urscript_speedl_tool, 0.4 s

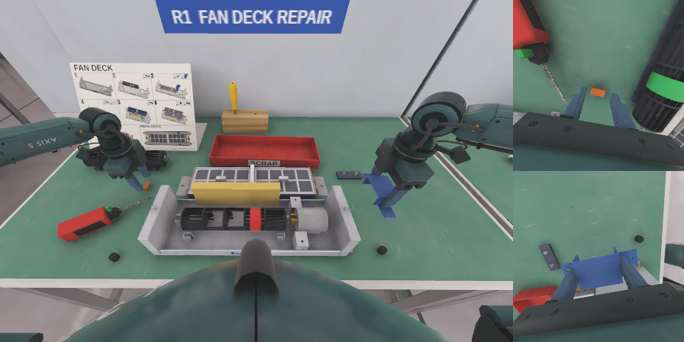R 309 382 293, 0 100 0, 0 0 -100, 68. L -355 456 385, 2 100 2, -1 -2 100, 44. Base. Head 0 47. Camera 495, 0 73 68, 100 0 0

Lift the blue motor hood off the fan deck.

speedl(in_tool([0.042, -0.007, 0.182, 0.00, 0.00, 0.00]), a=5) # right
rq_move(118) # right
speedl(in_tool([0.000, 0.000, 0.000, 0.00, 0.00, 0.00]), a=5) # left
rq_move(153) # left
set_base([0.000, 0.000, 0.000])
set_head([0.00, 0.00])
